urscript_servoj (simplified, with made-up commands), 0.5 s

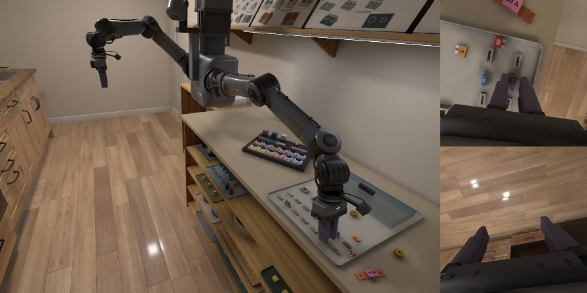R joints 136 5 -132 70 -75 54 145, 566 -113 279, 0 0 -100, 0 100 0, 94. L joints -7 105 -103 46 26 42 24, -2 951 30, -2 24 -97, 100 7 0, 22. Torso joints 600. Base. Camera 510 1234 572, -38 -79 -47, -91 41 5
right: servoj([2.3702, 0.0912, -2.3058, 1.2252, -1.3050, 0.9506, 2.5259])
right: rq_move(0)
left: servoj([-0.1211, 1.8384, -1.8036, 0.8015, 0.4591, 0.7389, 0.4104])
left: rq_move(196)
set_torso([0.600])
set_base([0.000, 0.000, 0.0000])

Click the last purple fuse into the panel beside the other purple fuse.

left: rq_move(255)
set_base([0.000, 0.000, 0.0003])
